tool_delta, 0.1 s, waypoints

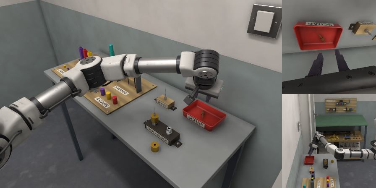R 201 462 632, 16 85 49, -88 -11 47, 34. Base. Camera 566, -3 57 82, 100 5 0

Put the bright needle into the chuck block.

R492524485503495545500 B499500500
